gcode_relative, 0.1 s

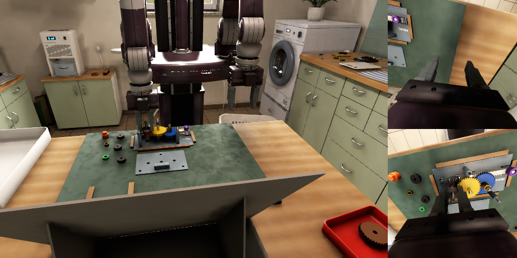R 340 -176 73, 0 0 -100, -1 100 0, 27. L 381 136 148, 0 0 -100, 0 100 0, 65. Base. Camera 1026 -135 444, -86 15 -49, 17 99 1

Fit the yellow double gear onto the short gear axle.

T1 G91 G1 X0.0 Y0.0 Z0.0 A0.0 B0.0 C0.0 S0.3
T2 G91 G1 X-0.5 Y0.1 Z0.2
